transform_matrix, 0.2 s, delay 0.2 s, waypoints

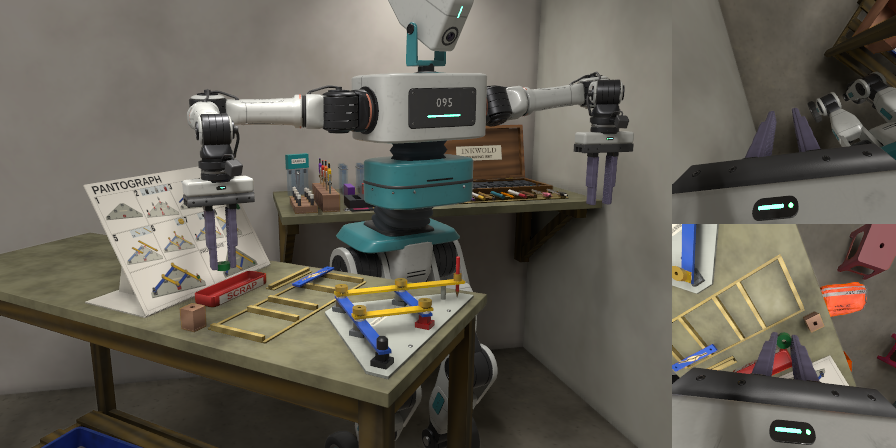R 239 -601 116, 1 -1 -100, -5 -100 0, 25. L 351 328 168, 0 0 -100, -32 -95 0, 31. Base. Camera 1338 -897 435, -87 44 -22, 45 89 -2
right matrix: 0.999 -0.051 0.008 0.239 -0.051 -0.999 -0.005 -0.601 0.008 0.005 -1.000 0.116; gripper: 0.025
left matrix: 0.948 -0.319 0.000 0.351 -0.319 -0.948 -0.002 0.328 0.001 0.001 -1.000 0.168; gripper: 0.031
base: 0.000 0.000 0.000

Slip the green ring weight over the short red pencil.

right matrix: 0.999 -0.047 -0.003 0.281 -0.047 -0.999 0.003 -0.471 -0.003 -0.003 -1.000 0.143; gripper: 0.000
left matrix: 0.950 -0.311 0.005 0.351 -0.311 -0.951 0.002 0.329 0.004 -0.004 -1.000 0.168
